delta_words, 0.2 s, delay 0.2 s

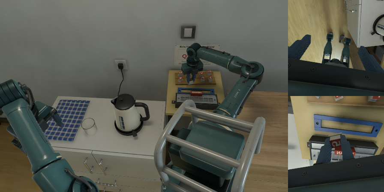R 210 824 859, 1 100 0, 98 -1 21, 22. L -358 534 326, 0 100 0, 48 0 88, 110. Base. Camera 934, -6 74 67, 100 8 0

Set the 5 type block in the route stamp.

R left 38 down 1 near 62 tipnear 1 ccw 49 close 21 L right 0 B500500500
